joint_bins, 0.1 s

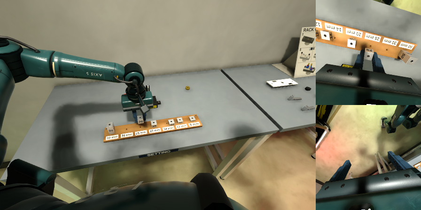R joints 125 -3 63 119 46 94 54, 133 -480 361, 0 0 -100, 0 100 0, 110. L joints 95 48 -111 107 -92 72 -92, 438 208 63, 1 -1 -100, -48 88 -1, 23. Torso joints 421. Base. Head 18 44. Camera 107 25 502, 68 22 -70, 30 -95 0

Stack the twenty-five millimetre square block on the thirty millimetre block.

128 128 128 128 128 128 128 255 131 123 133 114 135 134 118 1 128 128 128 128 128 128
